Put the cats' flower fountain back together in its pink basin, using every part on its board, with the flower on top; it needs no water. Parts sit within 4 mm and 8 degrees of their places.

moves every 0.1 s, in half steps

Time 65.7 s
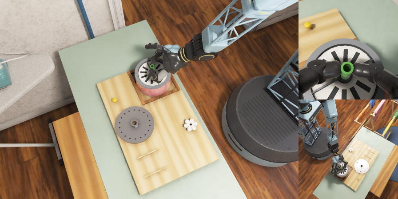C565 R496736399429569513513495599013t500478658i530595677m500515659r470594676e590583367

Rt500499499m500500499
Rm500501500
Rt500497500i500502499m500503500r500502499
Rt500493501i500511494m500509500r500511495
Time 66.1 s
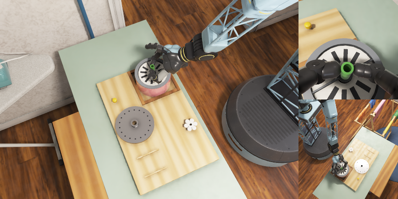C565 R496736399429569513513495599016t500477657i530595676m500517659r470595676e590583367

Ri500517491r500516491
Rt500497501i500517490m500506501r500521488
Rt500501500i500516489m500502501r500518488
Ri500513490r500512491
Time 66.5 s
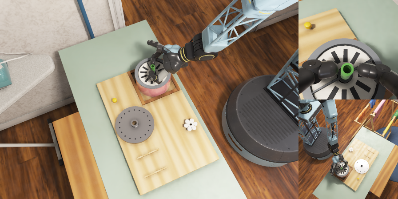C565 R496736399429569513513495599029t500472658i530614665m500524660r470618663e590583367

Ri500510492r500506495
hold
hold
R504482500t500496500i500501499m500504500r500503497
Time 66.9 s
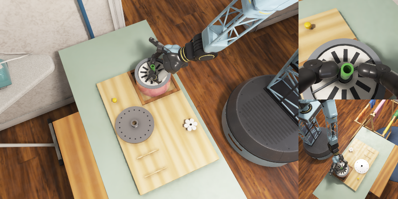C565 R496736399429569513513495599028t500473657i530624658m500525660r470622659e590583367

R510464496t500493500m500507500
R511452488499498498500t500493500m500507500r500502498
R506450475501496497500r500504496e540460496
R493454455499492494500r500504496e537464496
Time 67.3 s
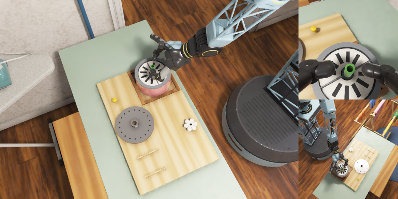C565 R498727396429570512512495599041t500467657i530624657m500532660r470622660e596576367

R482460429498486489500e530468507
R468464411498480485500r500504496
R462472401498476482500
R459488393497474480500
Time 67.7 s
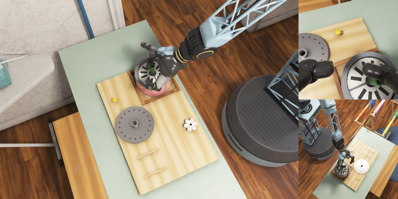C565 R492720378436576501498496600043t500466657i530624657m500532660r470622659e601570370

R459510393499472479500
R458540403499472479500
R462566413500472481500
R467584429500472481500
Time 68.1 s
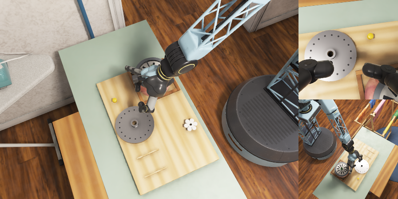C565 R484727356449585490477497597043t500466657i530624657m500532660r470622659e591578378

R476594442500472481500
R481592458500478486500
R484584470501484490500
R492566479499490494500
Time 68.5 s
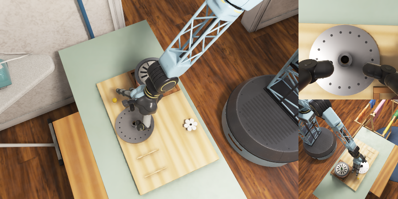C565 R480745346460590485463499593043t500466657i530624657m500532660r470622660e577595384

R495546492
R499524498
R501510497
hold
